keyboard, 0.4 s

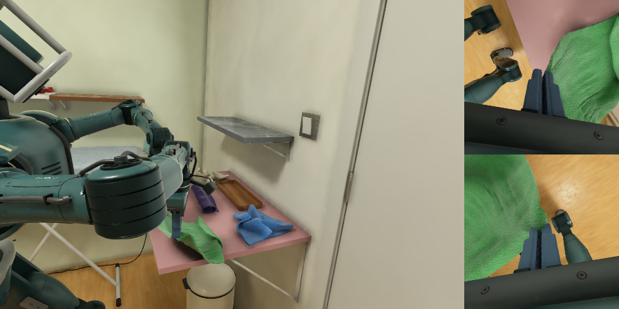R -118 374 603, 0 100 0, 7 0 -100, 3. L -207 376 778, 1 100 -1, 99 -1 -10, 3. Base. Camera 490, 2 26 97, 100 -7 0

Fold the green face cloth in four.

R> a10 r57 w29 e1 x3 L> a5 r59 w32 e6 x3
